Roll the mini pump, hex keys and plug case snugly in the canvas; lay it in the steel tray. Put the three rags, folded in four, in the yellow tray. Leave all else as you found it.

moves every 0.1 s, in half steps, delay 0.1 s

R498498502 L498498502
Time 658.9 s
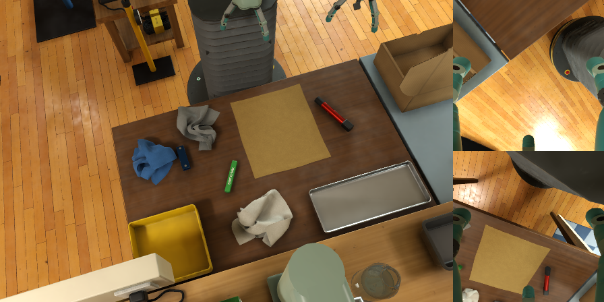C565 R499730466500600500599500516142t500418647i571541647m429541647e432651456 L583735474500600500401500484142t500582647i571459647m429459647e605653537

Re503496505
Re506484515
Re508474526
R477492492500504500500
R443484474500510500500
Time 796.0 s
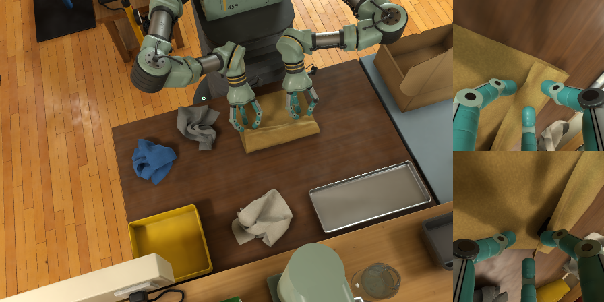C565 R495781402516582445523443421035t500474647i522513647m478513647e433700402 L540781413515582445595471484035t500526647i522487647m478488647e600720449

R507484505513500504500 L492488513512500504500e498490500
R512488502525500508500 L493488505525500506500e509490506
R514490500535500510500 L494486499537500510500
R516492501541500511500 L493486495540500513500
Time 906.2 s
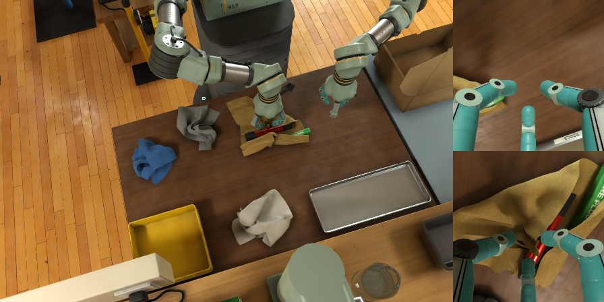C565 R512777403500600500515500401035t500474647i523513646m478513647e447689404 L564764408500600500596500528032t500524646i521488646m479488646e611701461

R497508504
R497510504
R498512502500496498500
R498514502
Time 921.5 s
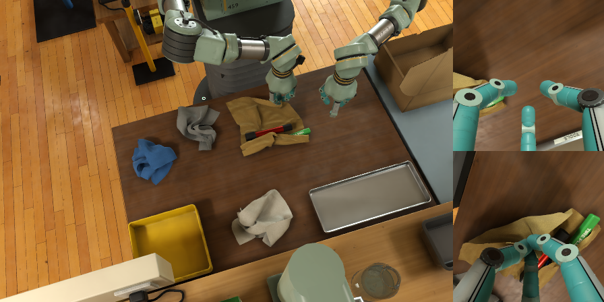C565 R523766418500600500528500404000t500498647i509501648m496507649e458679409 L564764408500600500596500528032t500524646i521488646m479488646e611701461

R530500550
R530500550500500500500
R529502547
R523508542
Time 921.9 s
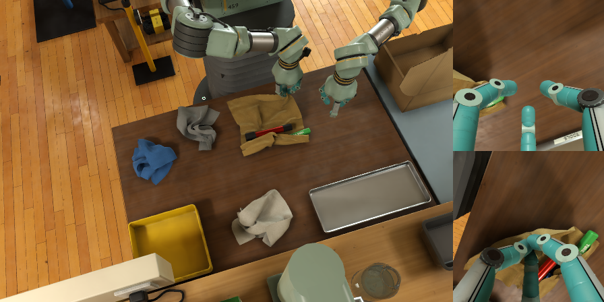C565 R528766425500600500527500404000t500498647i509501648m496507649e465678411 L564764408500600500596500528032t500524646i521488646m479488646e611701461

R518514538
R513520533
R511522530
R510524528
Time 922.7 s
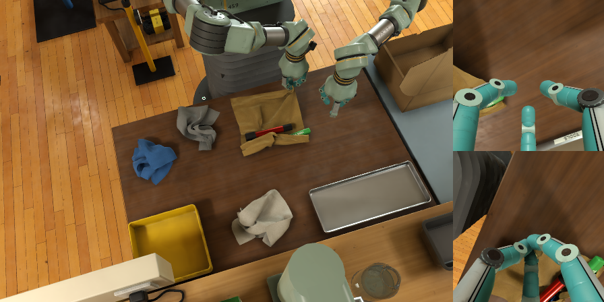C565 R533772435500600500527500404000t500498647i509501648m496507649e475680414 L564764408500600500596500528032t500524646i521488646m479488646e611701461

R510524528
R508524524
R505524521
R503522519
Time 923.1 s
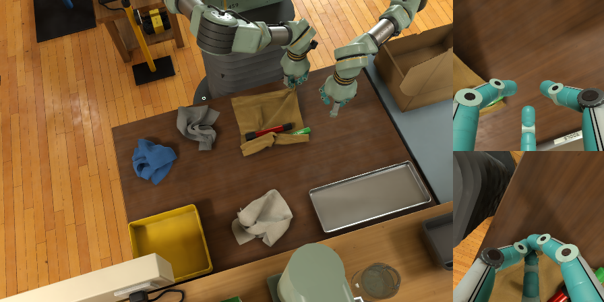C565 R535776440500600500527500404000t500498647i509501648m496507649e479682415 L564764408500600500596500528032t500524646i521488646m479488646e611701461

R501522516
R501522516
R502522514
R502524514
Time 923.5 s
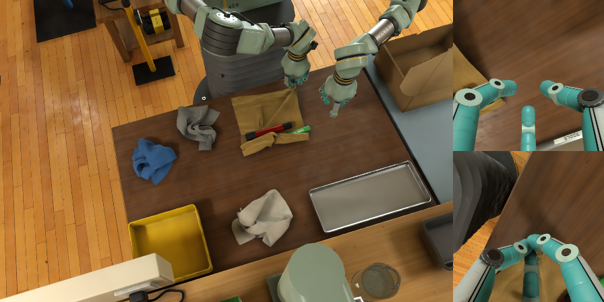C565 R536780442500600500527500404000t500498647i509501648m496507649e482685416 L564764408500600500596500528032t500524646i521488646m479488646e611701461

R502522514
R502516512
hold
hold
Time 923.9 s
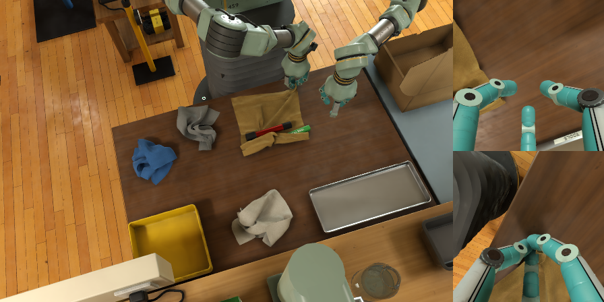C565 R537784444500600500527500404000t500498647i509501648m497507649e484687416 L564764408500600500596500528032t500524646i521488646m479488646e611701461

R498498502
hold
hold
hold
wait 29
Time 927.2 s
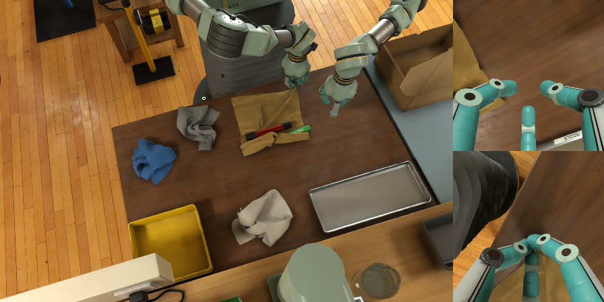C565 R537784444500600500527500404000t500498647i509501648m497507648e484687416 L564764408500600500596500528032t500524646i521488646m479488646e611701460

hold
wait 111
R498502502i468485475m529479473
R498506502t500515489i476490482m521484481
Rt500497497i494500493m501495494
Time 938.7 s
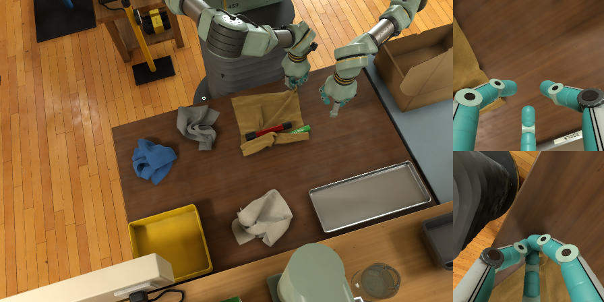C565 R537784444500600500527500404000t500498647i509502648m498508648e484687416 L564764408500600500596500528032t500524646i521488646m479488646e611701460

Rt500485500i508508498m485505499
Rt500481501i510509499m484505499
Rt500485501i509508501m487504500
R496492501t500492500
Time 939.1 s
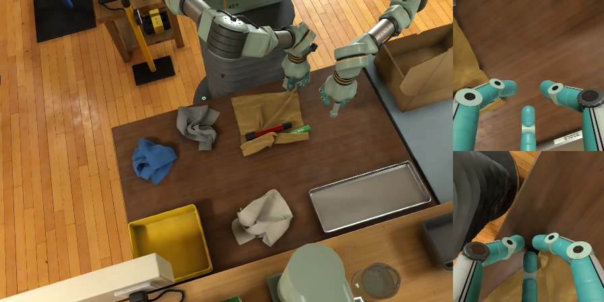C565 R537785444500600500527500404019t500482647i515508646m486510646e484688416 L564764408500600500596500528032t500524646i521488646m479488646e611701460

R496484499t500498500m497500500
R496478499e490496496
R496476499
R496482499
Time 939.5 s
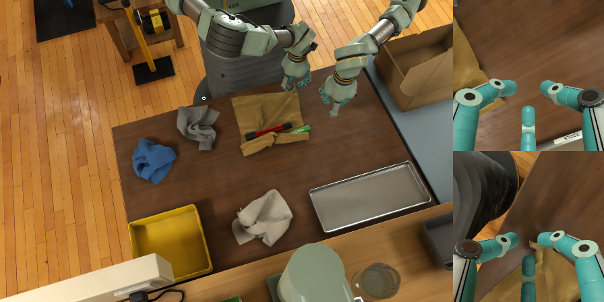C565 R537783444500600500527500404027t500478646i519511646m482511646e484687416 L564764408500600500596500528032t500524646i521488646m479488646e611701460

hold
hold
R498496502
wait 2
R482484487
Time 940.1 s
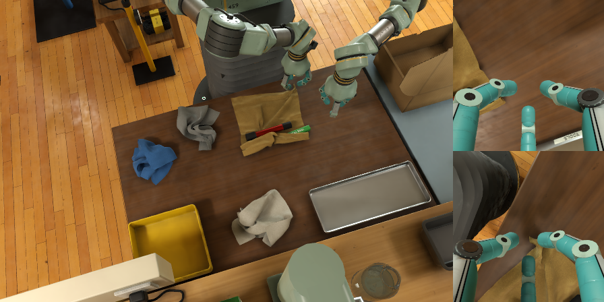C565 R536782444500600500527500404027t500478647i519511646m481511646e483686416 L564764408500600500596500528032t500524646i521488646m479488646e611701461

R468472474
R454460460
R447460455 L496498501
R436468445 L488502502
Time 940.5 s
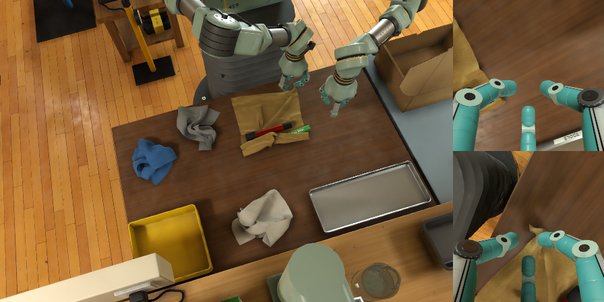C565 R533779441500600500527500404027t500478647i519511646m481511646e478684414 L565764408500600500596500528032t500524646i521488646m479488646e611701461

R426480433 L479504505
R418490423 L473508506
R414494419 L469508505
R412496418 L469510505
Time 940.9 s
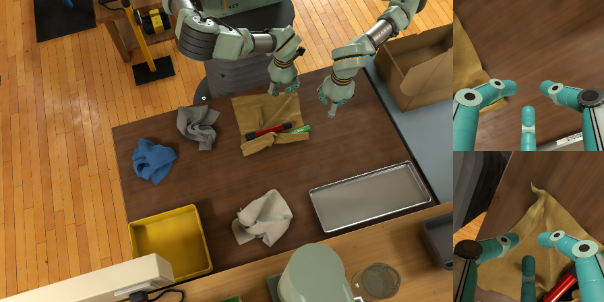C565 R523775431500600500527500404027t500478647i519511646m481511646e465681410 L562765408500600500596500528032t500524646i521488646m479488646e610702460

R412496418e391522474 L467510505
R412496418e392522480 L467510505
R414498421 L465510504
R426506433 L455520505503500496500
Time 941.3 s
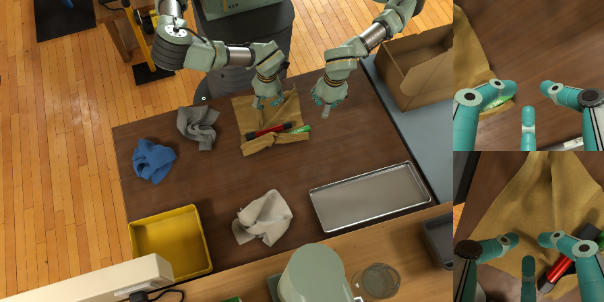C565 R510775418500600500527500404027t500478647i519511646m481511646e448683406 L558767409500600500596500528032t500524646i521488646m479488646e608702457

R442514446 L440532504503500494500
R456522458 L428542504504500490500
R462524463 L424548505502500490500
R463526465 L424550505502500490500
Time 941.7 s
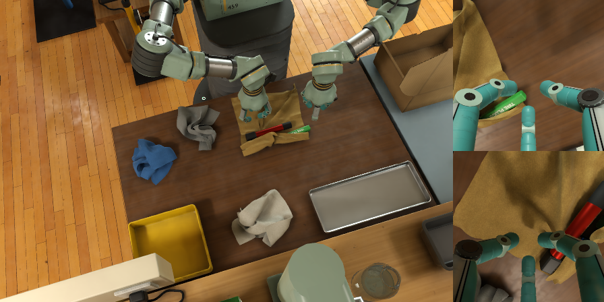C565 R500776409500600500527500404027t500478647i519511646m481511646e436686405 L550772409502600501596497528032t500524646i521488646m479488646e603704452

R467526468 L426548506502500490500
R475524478 L444540505
R486524487 L467532505
R495522495 L487526504
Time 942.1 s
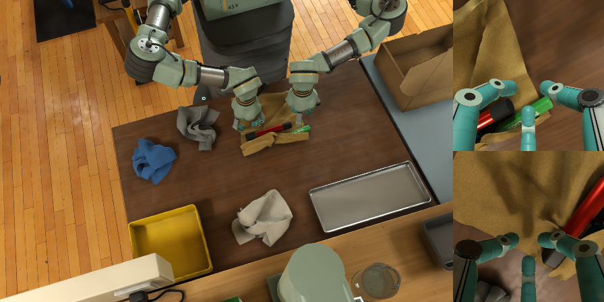C565 R495781403500600500527500404027t500478647i519511646m481511646e431690404 L539779410508600502596492528032t500524646i521488646m479488646e593706445

R500520500 L497522504
R500520502 L500522502
R500520502 L500520502
R500514502 L500514502
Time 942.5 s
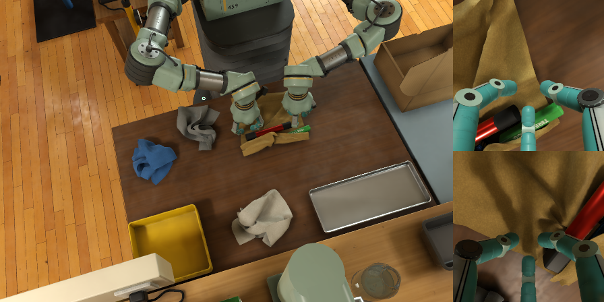C565 R494784403500600500527500404027t500478647i519511646m481511646e431693403 L537784410508600502596491528032t500524646i521488646m479488646e592709443

hold
L500502502
Rm499501501
hold
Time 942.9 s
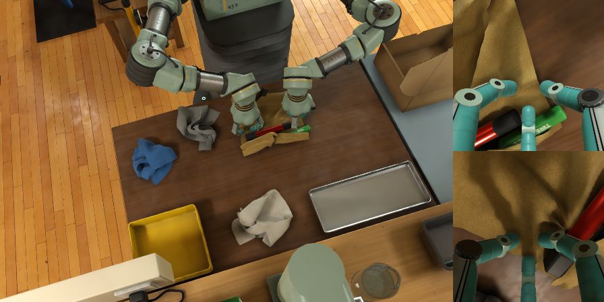C565 R494786402500600500527500404027t500479646i519511646m482511646e431694403 L537785410508600502596492528032t500524646i521488646m479488646e591710443

hold
Rt500499501i501501501 L506500503i500500501
L513500506m499499501
L519500507
L521502508
L523502508
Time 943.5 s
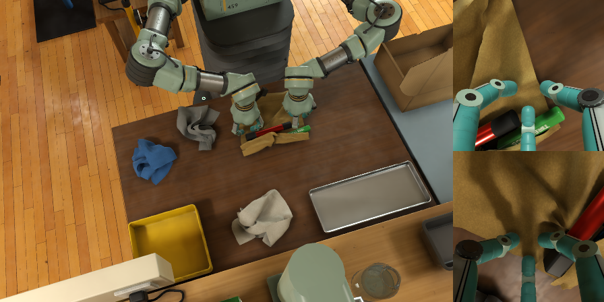C565 R494786402500600500527500404027t500479647i519511646m481511646e431694403 L538785410508600502596492528032t500524646i520488647m479487647e593711444

Rt500498500 L523502508
Rm498501501 L523502508m499501500
Ri502501501 L523502508
L523502508
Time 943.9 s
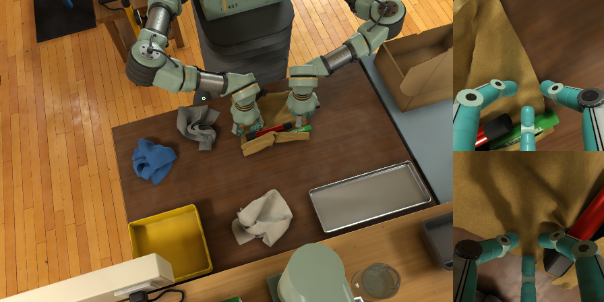C565 R494786402500600500527500404027t500478646i518511646m481510646e431694403 L541785411508600502596492528032t500524646i520488647m480487647e595711446

Rt500499501m498502502 L523502508m499502500
L517502507
Li502501500
hold
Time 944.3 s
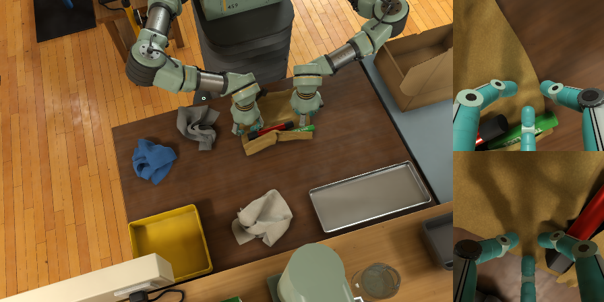C565 R494786402500600500527500404027t500478647i519511647m481510647e431694403 L544785412508600502596492528032t500524646i520488647m479488647e598711447

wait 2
Rm498503501
L504498503
R497494504i502502500 L504490503m499502501
R498480502t500499500 L506478503
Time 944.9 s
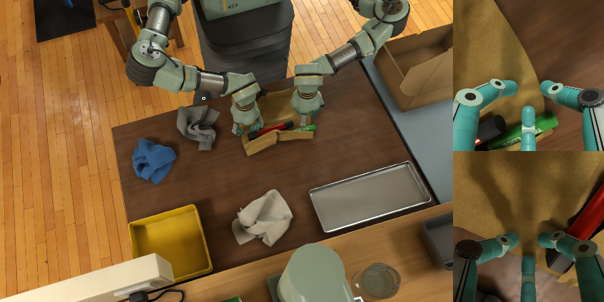C565 R494786402500600500527500404027t500478647i519511647m481511647e431694403 L545785412508600502596492528032t500524646i521488646m479488646e598711448

R498468502 L506466503
R500458502500498500500t500501500i500499500m499500500 L506460503500502500500i500499500m501499500
R498464498500488500500t500501500i499499500m501499499 L508468501500516500500i499499500
R499476492500476500500m501498499 L513480496502532500500m501499499
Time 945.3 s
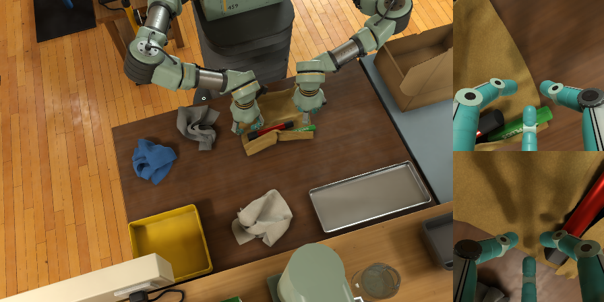C565 R494782402500600500528500404031t500477647i521512647m480513647e431692404 L546781412508600502596492527033t500524646i521488647m478489647e599708448

R499486484500466500500 L516490490502544502500
R497490481500460500500 L518494489502550502500
R497490481500460500500 L520496489502552502500
R497490481498458500500 L520496489502554502500
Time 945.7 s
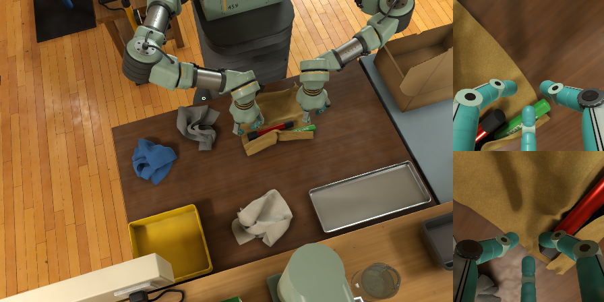C565 R494779400500600500544500410029t500478647i520511647m480511647e430691404 L548779410507600501600493505032t500524646i521488647m479489646e600708449

R497490481498458500500 L520496491502554502500
R497492481500458500500 L518494489502554502500e512534510
R497492481500460500500 L520496489502554502500e512530510
R497492481500460500500 L518496489502552502500e509530508
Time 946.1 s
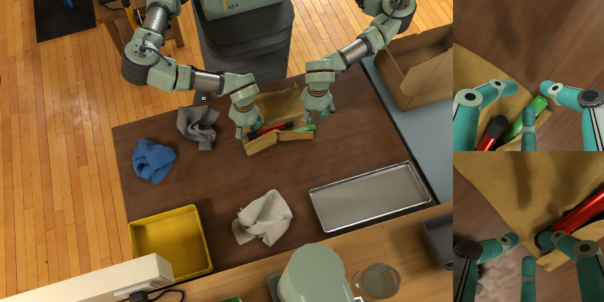C565 R493778397500600500563500422029t500478647i520511647m480511647e428693404 L551779409506600500597494477032t500524646i521488647m479489646e602711451

R497490481500460500500 L520496489501552504500
R497492481500458500500 L518496489502552502500
R497492481500458500500 L520496489502554502500
R497492481500458500500 L518496489500554502500
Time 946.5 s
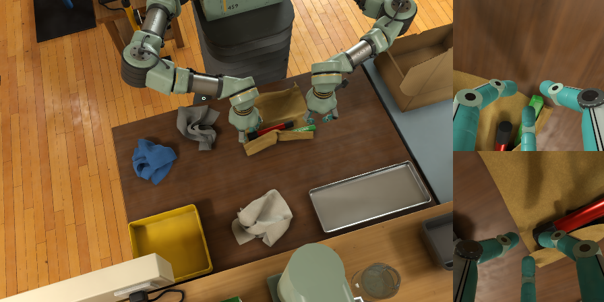C565 R493777394500600500578500438029t500478647i520511647m480511647e427695404 L554779406505600500587496451032t500524646i521488647m479489646e604715453

R495490481498458500500 L520496489502554502500
R497490481498458500500 L518494489501552504500
R495490481498460500500 L520496489501552504500
R497492481500460500500 L518496489501554504500
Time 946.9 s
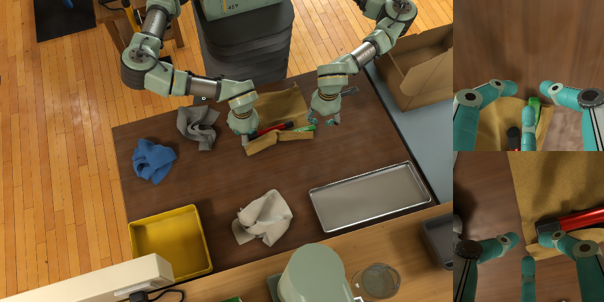C565 R492776390500600500590500457029t500478647i520511647m480511647e426697403 L557779404503600500569498428032t500524646i521488647m479489646e606718454

R497492481500460500500 L520496489500554502500
R497492481500458500500 L520496489500554502500
R497490481500458500500 L520496489500552502500
R497492483500460500500 L518496489502550502500
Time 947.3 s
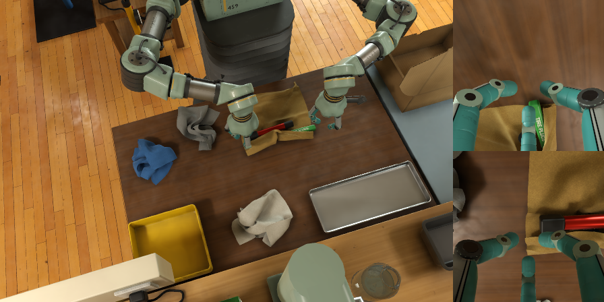C565 R492775387500600500597500477029t500478647i520511647m480511647e425699403 L560778402501600500546499411032t500524646i521488647m479489646e606721455

R498492489500472500500 L513508494502538502500
R497494493 L507520497
R498496498 L502530500
L500534502
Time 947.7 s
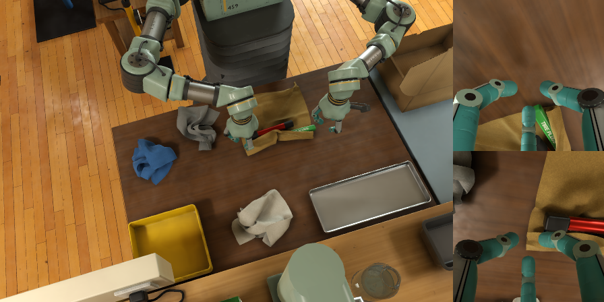C565 R492775385500600500600500492029t500478647i520511647m480511647e425701403 L562780401500600500528500404032t500524646i521488647m479489646e607724456

R500498502498498500500 L498526502
hold
hold
R498498502500500500500
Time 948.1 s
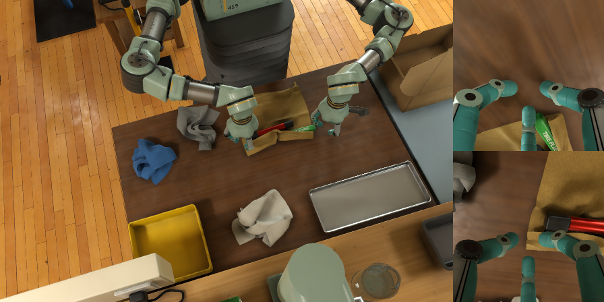C565 R492775385500600500600500493029t500478647i520511647m480511647e425701403 L562784401500600500527500404032t500524646i521488647m479489646e606727456

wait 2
L496498501
L490500498
L484502497
R500496502 L483502495
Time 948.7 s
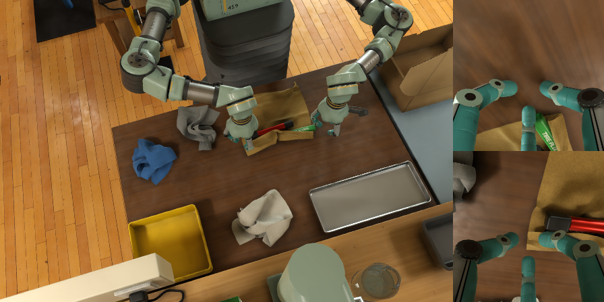C565 R492775385500600500600500493029t500478647i520511647m480511647e425701403 L562784401500600500527500404032t500524646i521488647m479489646e606728456

L480500497
L480500497
L478498498
L478496498
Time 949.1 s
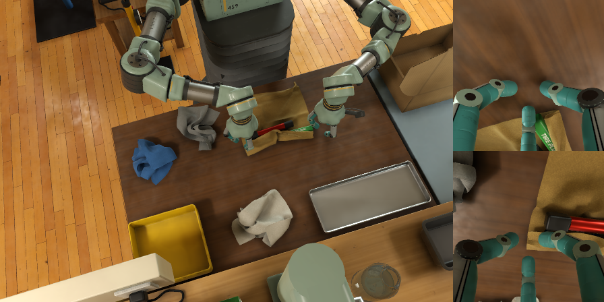C565 R492775385500600500600500493029t500478647i520511647m480511647e425701403 L559785400500600500527501404032t500524646i521488647m480488646e604728454

L478496498
L478496498
L478498498
L478498498
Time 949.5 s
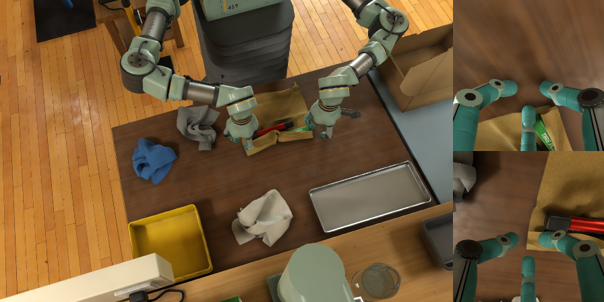C565 R492775385500600500600500493029t500478647i520511647m480511647e425701403 L556785399500600500527500404032t500524646i521488647m480488646e602728452

L484498499
Lm499499501
hold
hold
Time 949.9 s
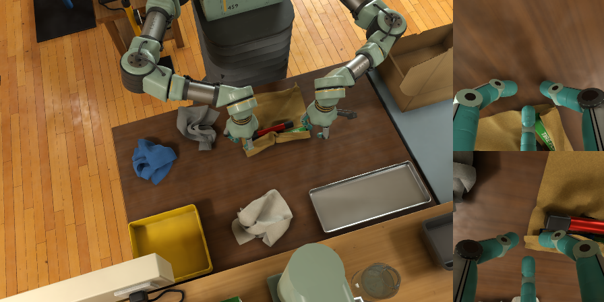C565 R492774385500600500600500493029t500478647i520511647m480511647e425701403 L553785399500600500527500404032t500524646i521488647m480488646e601728451

Lm498500501
hold
R499498504500502500500t500496500i503502500m497502500 L500496502
R505496507502514500500t500492500i506504500m494504500 L504488503
R511496510506528503500 L509478506
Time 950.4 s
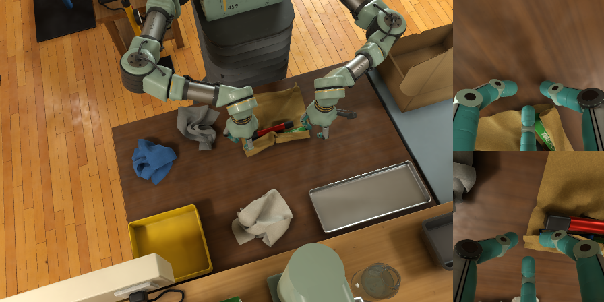C565 R492775385500600500600500492032t500476647i521512647m479512647e425701403 L553785399499600500527500404032t500524646i521488647m479488647e601728451

R516494511508540503500 L515470507m499500500
R520494512510546504500i502501500m498501500 L517466507m500500499
R522496512507548505500 L517470507
R520500512507550507500 L513474504
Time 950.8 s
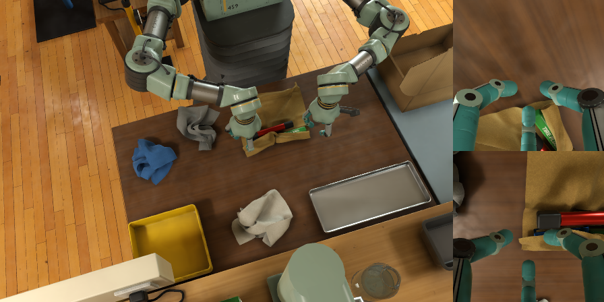C565 R494774386499600504596502473043t500470647i526515647m474515647e428699403 L555781399500600500527500404033t500524646i521488647m479488647e602725452

R521502510505548507500 L510480504
R521502508505548507500 L508482501
R521504510505548507500 L508482501
R521502508507548509500 L508482501
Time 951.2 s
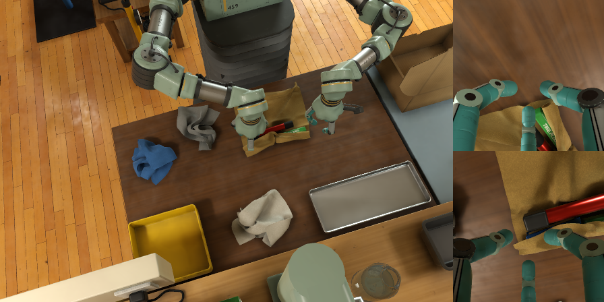C565 R497775388496600508586507449044t500470647i526515647m474515647e434697403 L557778400500600500527500404032t500524646i521488647m479488646e603723453

R521504510507548509500 L508482501
R521502508505548509500 L508484501
R519504509505548507500 L508484501
R519502507505548507500 L508482501
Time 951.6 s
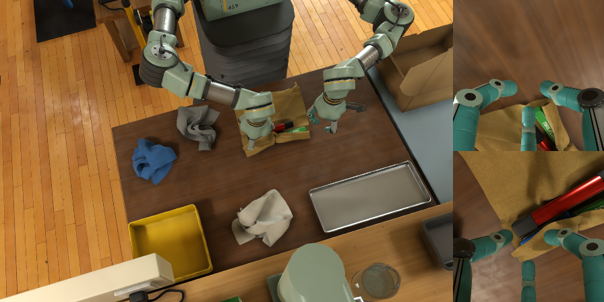C565 R501776389494599512569513429044t500470647i526515647m474515647e440695403 L558776400499600500527500404032t500524646i521488647m479488646e604721453

R519502507505548507500 L508482501
R521502508507548507500 L508482499
R521504510507548509500 L508482501
R519504509505546507500 L506484501
